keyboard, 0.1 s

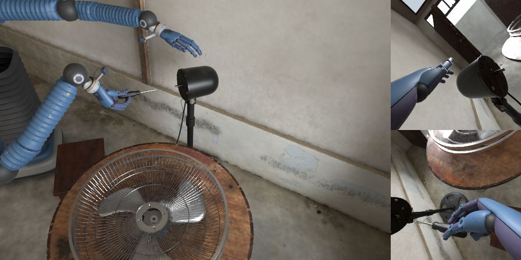R -264 775 928, 56 42 72, 20 77 -60, 19, tips 16 26 145, 23 57 142, 6 61 142, -9 36 58. L -34 732 1157, 43 87 -22, -77 49 41, 6, tips 62 -120 84, 26 -136 133, 1 -146 137, -19 -135 133. Camera 1616, 3 73 68, 100 -5 0

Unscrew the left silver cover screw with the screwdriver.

R> d6 w10 i6 j2 x15
